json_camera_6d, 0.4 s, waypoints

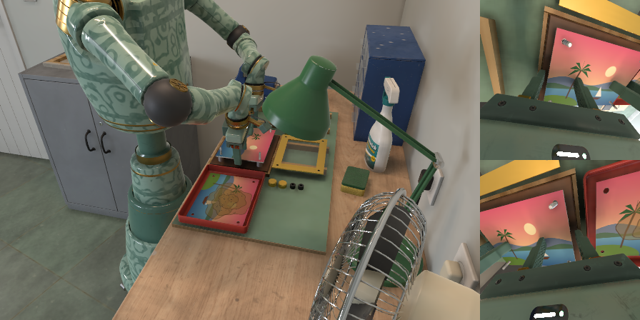R 2 -20 1101, 6 70 71, -24 70 -67, 57. L 41 -106 1230, -4 93 37, -25 35 -90, 57. Base. Camera 1534, -1 -83 -56
{"right": {"position": [0.002, -0.020, 1.101], "rotation": [0.969, 0.136, -0.208, -0.242, 0.704, -0.668], "gripper": 0.057}, "left": {"position": [0.041, -0.106, 1.230], "rotation": [0.968, 0.127, -0.218, -0.250, 0.350, -0.903], "gripper": 0.057}, "base": [0.000, 0.000, 0.000]}

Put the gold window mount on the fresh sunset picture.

{"right": {"position": [0.003, -0.049, 1.081], "rotation": [0.969, 0.142, -0.204, -0.243, 0.703, -0.669], "gripper": 0.036}, "left": {"position": [0.042, -0.134, 1.211], "rotation": [0.968, 0.127, -0.218, -0.249, 0.349, -0.903], "gripper": 0.036}, "base": [0.000, 0.000, 0.000]}
